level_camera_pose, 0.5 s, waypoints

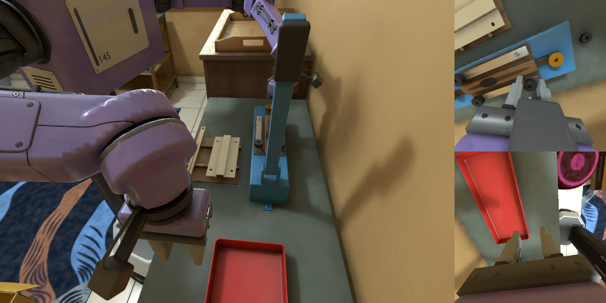R -80 340 159, 0 100 0, -99 0 13, 40. L 146 421 621, 0 100 0, 63 0 77, 32. Base. Camera 524, -3 67 74, 100 4 0
R480585290500600500401500513040 L536605405500600500563500577032 B500500500

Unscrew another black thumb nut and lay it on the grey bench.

L536605405500600500547500588019
